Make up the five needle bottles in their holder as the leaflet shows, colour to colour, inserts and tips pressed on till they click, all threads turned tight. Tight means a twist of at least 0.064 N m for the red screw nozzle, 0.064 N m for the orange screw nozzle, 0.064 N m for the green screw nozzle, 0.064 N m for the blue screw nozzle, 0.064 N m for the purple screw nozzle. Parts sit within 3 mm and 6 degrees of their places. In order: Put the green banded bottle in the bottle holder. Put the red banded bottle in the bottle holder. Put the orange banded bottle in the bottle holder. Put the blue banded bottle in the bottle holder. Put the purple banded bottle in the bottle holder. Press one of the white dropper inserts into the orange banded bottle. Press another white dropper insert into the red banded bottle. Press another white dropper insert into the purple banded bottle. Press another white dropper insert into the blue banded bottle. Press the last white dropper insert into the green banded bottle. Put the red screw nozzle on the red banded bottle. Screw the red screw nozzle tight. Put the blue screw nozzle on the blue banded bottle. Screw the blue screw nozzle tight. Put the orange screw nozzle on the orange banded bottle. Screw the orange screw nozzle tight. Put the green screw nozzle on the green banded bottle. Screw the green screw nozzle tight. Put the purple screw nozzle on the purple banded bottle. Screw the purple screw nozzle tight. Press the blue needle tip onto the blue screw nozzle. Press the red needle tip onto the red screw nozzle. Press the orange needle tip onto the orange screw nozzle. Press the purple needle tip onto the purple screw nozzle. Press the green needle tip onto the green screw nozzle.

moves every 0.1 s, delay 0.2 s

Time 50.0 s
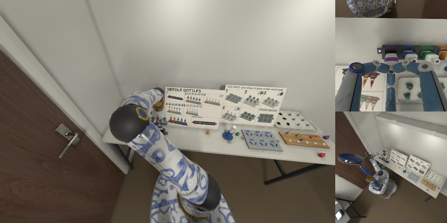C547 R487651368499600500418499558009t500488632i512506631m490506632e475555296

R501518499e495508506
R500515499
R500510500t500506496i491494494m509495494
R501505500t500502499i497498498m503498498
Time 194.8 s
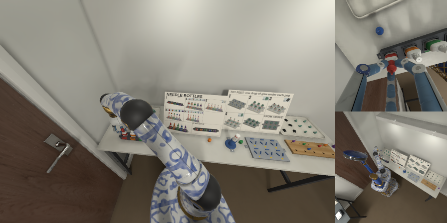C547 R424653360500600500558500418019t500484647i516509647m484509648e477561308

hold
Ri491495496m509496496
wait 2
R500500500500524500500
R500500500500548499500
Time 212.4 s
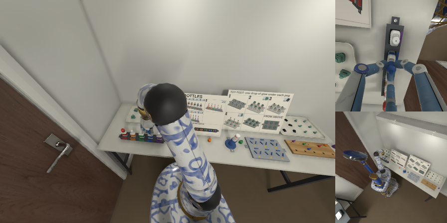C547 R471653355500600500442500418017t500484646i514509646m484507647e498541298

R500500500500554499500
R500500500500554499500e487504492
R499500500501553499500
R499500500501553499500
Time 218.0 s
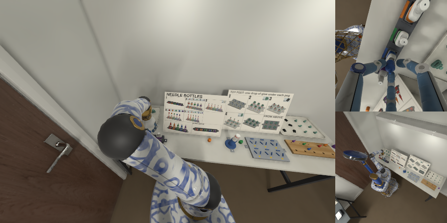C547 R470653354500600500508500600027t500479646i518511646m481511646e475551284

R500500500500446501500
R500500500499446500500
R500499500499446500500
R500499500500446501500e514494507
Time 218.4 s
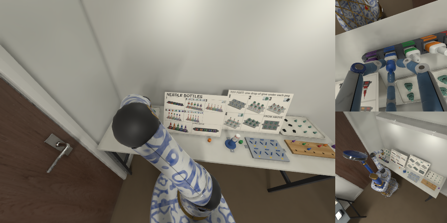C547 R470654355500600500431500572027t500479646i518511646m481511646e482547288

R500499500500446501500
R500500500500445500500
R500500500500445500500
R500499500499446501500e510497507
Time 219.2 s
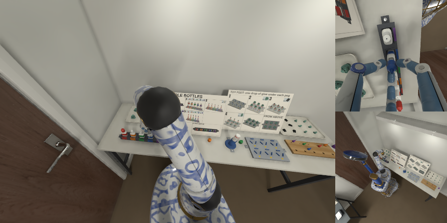C547 R470653355500600500437500422027t500479646i518511646m481511646e494542296

R500499500500446501500
R500500500500449501500t500501500i499499500m502499500
R500500500500469500500t500504500i497498500m504498500e511498507
R500499500500490500500
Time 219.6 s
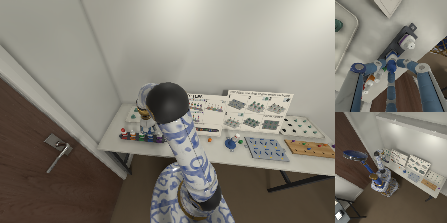C547 R470653355500600500515500401027t500479646i518511646m481511646e499541299

Rt500504500i497498500m504497500
Rt500504500i497498500m504497500
Ri496498500m500499500
Rt500501499i497498498m503498498
Rt500504497i493496496m508496495
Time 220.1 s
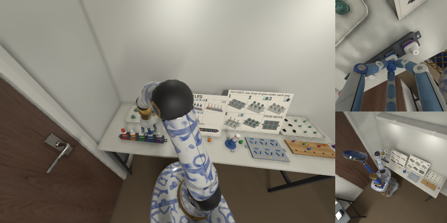C547 R470653355500600500533500406019t500483646i516509647m485509647e502541301

hold
Rt500503499i496497498m506497498
Ri496498498
hold
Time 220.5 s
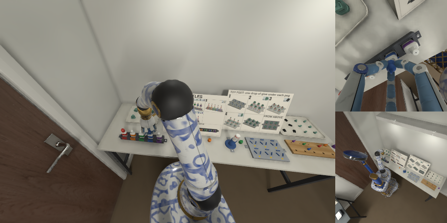C547 R470653355500600500533500406017t500483646i515509646m486508646e502541301

hold
R500500500500523500500
R500501500500547499500
R501501500500554499500
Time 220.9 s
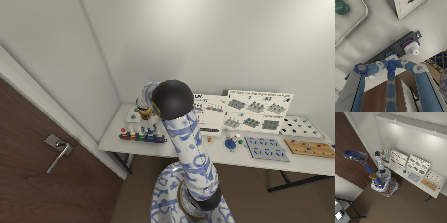C547 R470653355500600500528500404018t500483646i515508646m486508647e501541300

R500500500500555499500t500505498i494497498m506496497e489501492
R500500500500555499500i493497497m506495496
R500500500500554499500m507495496
R501500500500555499500
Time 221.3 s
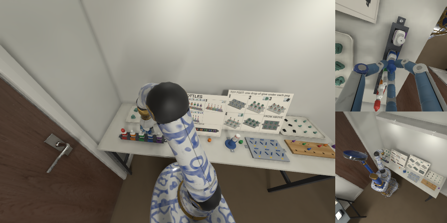C547 R470653355500600500457500410018t500483646i515508646m486508647e498541298

R500500500500555499500i492497497e487504491
R500500500500554499500
R500500500501554499500
R500500500501555499500
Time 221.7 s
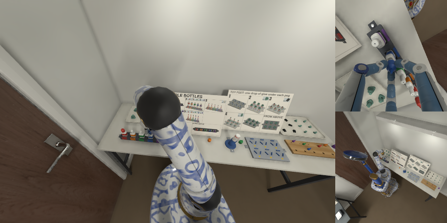C547 R470653355500600500404500473017t500483646i515508646m487508646e493542295

R500501500500555500500e484506491
R500501500500555500500
R500500500500555499500
R500500500500554499500
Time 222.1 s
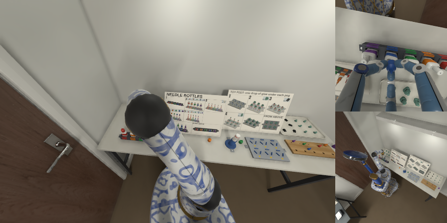C547 R470653355500600500416500554017t500483646i515508646m486508646e487544291

R500501500500554500500e483509491
R500501500501555500500
R500500500501555499500
R500500500500554500500e482513491
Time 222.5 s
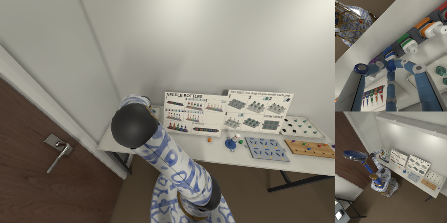C547 R470654354500600500485500599017t500483646i515508646m486508646e480548288

R500501500500555500500
R501501500500555499500
R501501500501554500500
R500501500501554500500e482518491
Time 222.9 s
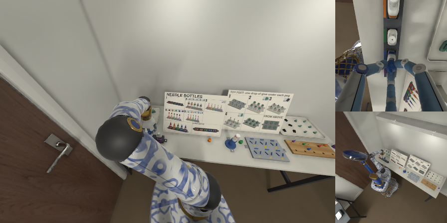C547 R470654354500600500572500569017t500483646i515508646m486508646e471555283

R500501500500555500500
R500501500500554499500t500506498m506495497
R500501500500554500500e484520494
R500501500500555500500
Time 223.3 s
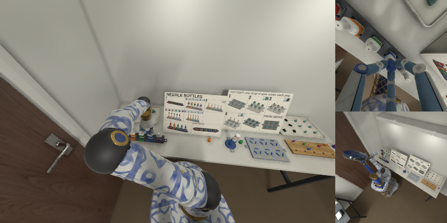C547 R470654354500600500600500503017t500483646i515508646m486508646e465560280

R500501500500555500500
R501501500500555500500e487520496
R501501500500555499500
R500501501500554499500
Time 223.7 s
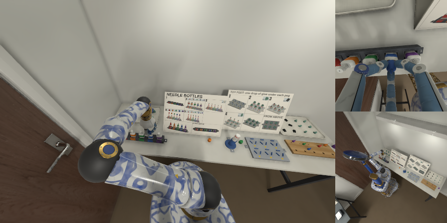C547 R470654354499600500568501427017t500484646i514509646m486508646e459568277

R501501501500550500500t500504498i495497498m505497498e491518499
R501501500500531500500t500501499i498499499m502499499
R500501500500511500500t500499500i501500500m499500500
Rt500499500i501501500m499500500
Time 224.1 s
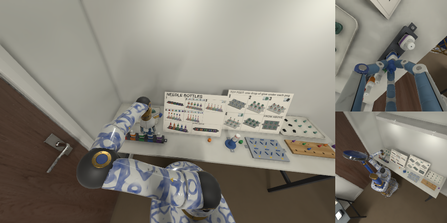C547 R470654354500600500493500400017t500484646i514509646m486508646e454577276

Rt500498500i502501500m498501500
Rt500497500i502501500m498501500
Rt500497500i503502500m497501500
Ri502501500m497501500
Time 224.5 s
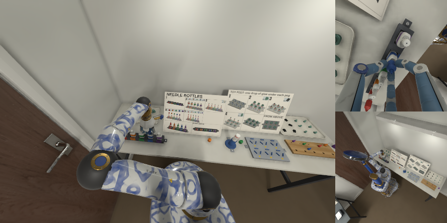C547 R470654354500600501483500401020t500482646i516510646m484509647e454578276

Rt500498500m498501500
Rm499501500
hold
hold
R500500500500475500500
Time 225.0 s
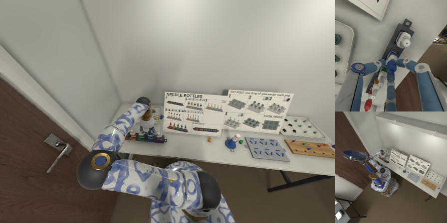C547 R470654354500600500484500401027t500478646i519511646m481510647e454578276

R500500500500451500500
R500499500500443500500e510482503
R500499500500442500500
R500499500500442500500
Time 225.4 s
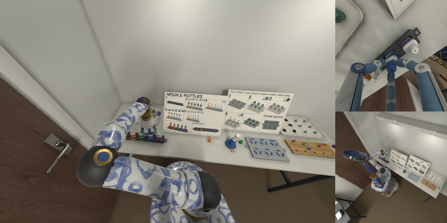C547 R470654354500600500531500405027t500478646i519511646m481511647e456574276

R500499500500443500500e513481505
R500499500500443500500
R500499500500443500500
R501499500500443500500e515483507
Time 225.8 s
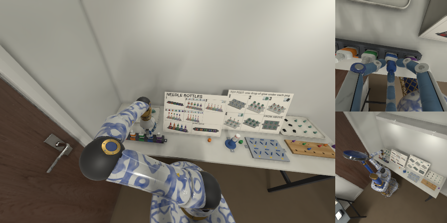C547 R470654354500600500594500465027t500478646i519511646m481511647e461566278

R500500500500442500500
R500500500499442500500
R500499500499443500500e518484509
R500499500500443501500
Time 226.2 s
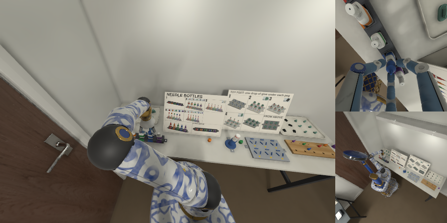C547 R470654354500600500586500551027t500478646i519511646m481511647e468557281

R500499500500443501500e518486509
R501499500499443500500
R500500500499443500500
R500500500500443501500e516491510
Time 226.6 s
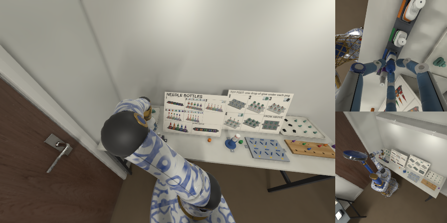C547 R470654354500600500504500600027t500478646i519511646m481511647e478549286

R500499500500443501500
R500499500500443500500
R501500500499443500500
R500500500499443500500e513495509
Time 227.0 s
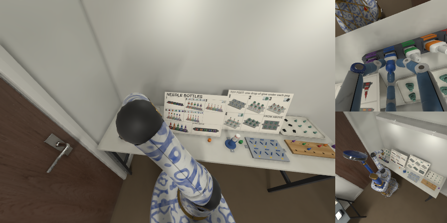C547 R470654355500600501433499574027t500478646i519511646m481511647e484546290

R500499500500443501500
R500499500500443501500
R501500500500443500500e510497507
R500500500500443500500
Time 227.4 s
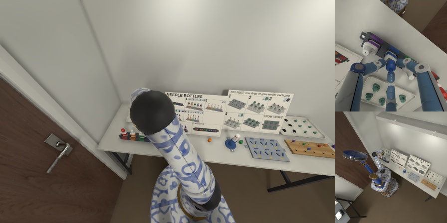C547 R470654355500600501400500494027t500478646i519511646m481511647e491543294

R499500500499442501500
R500500500499442501500
R501500500500443501500e509498505
R500499500500443501500
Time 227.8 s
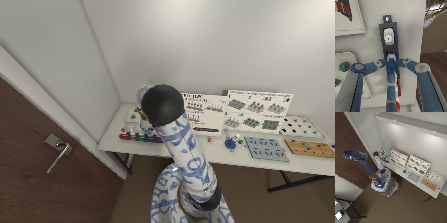C547 R470654355500600500451500413027t500478646i519511646m481511647e498542299

R500499500500447501500t500502500i498499500m503499500
R501499500500468501500t500504500i496498500m505498500
R501500500500489500500t500504500
Rt500504500i496498500m505497500
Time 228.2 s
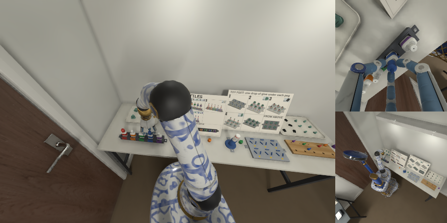C547 R470654355500600500518500402026t500479646i518510646m482510647e501541300

R500500500t500504500i499500500m501499500
Rt500504500i501500500
Rt500501499i496498498m505497497
Rt500504498i491495496m510494495
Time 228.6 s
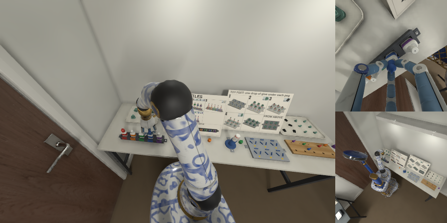C547 R470654355500600500523500403020t500484647i516510647m485509648e501541301

Rt500505497i489494495m511494495
Ri491495496m510495496
Ri491496496
hold
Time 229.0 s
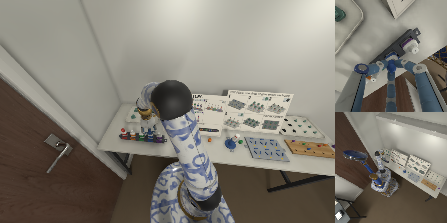C547 R470654355500600500523500403017t500484646i515508646m486508647e501541301

hold
R500500500500525500500
R500500500500550499500
R500500500500557499500e487502491
R500500500500557499500
R500500500500557499500
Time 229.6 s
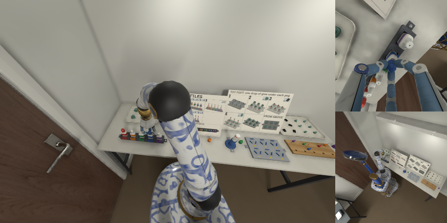C547 R470654355500600500485500401017t500484646i515508646m486508647e500541300

R500500500501557499500
R500500500501557499500
R500501500500558499500e485505491
R500500500500558499500
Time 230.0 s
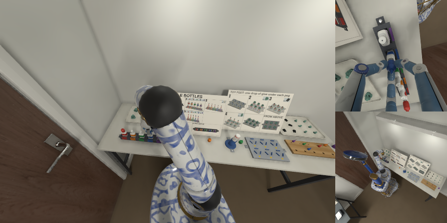C547 R470654355500600500414500449017t500484646i515508646m486508647e495542296

R499500500500557499500
R500501500500557500500e485506492
R501500500500557500500
R500500500500557499500
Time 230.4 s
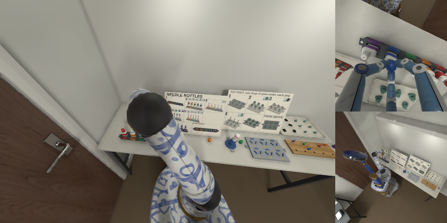C547 R470654355500600500406500535017t500484646i515508646m486508647e489544293

R500501500501558499500e482509490
R500501500501558500500
R500501500500557500500e482511490
R500501500500557500500
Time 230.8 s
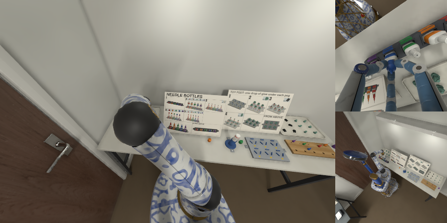C547 R470654354500600500469500595017t500483646i515508646m486508647e481547288

R500501500500557499500
R500501500500557499500e480516490
R500501500501557500500
R500501500501557500500t500506497i491497496m508495495e482518490
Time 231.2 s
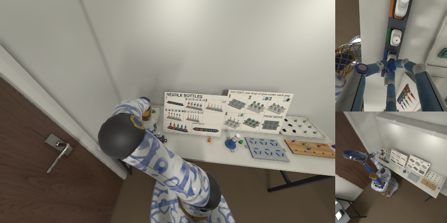C547 R470654354500600500554500584017t500483646i515508646m486508647e474552284

R500501501500557500500
R500501501500557500500
R501501500500558500500e483520493
R501501500500558499500
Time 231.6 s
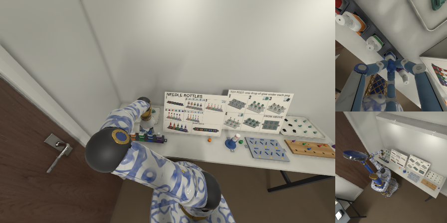C547 R470654354500600500600500501017t500484646i515509646m486508646e464562280

R500501500500557499500
R500501500500557500500e487520495
R500501500500557500500
R500501500500557500500e488521496
